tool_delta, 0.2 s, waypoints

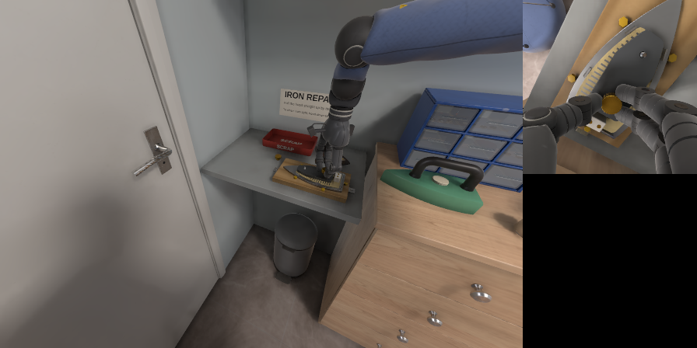R 215 377 508, 0 100 -1, -6 1 100, 15, tips 0 -20 176, 15 16 177, -15 18 178. Base. Camera 1301, 0 62 79, 100 0 0

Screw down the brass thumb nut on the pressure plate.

R498500492500500469504t500498500i500504500m500503500 B499501500
